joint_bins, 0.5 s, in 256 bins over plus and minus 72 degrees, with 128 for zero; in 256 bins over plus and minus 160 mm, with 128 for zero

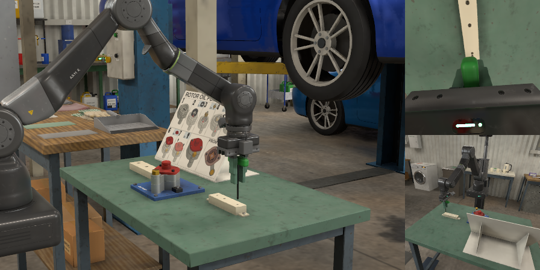R joints 7 56 65 1 59 82, 663 -135 899, 0 2 -100, 100 2 0, 17. Torso joints 494. Base. Camera -172 -1338 1298, 51 84 -19, 86 -52 -1

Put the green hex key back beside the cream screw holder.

128 129 128 128 127 128 0 128 128 128 128
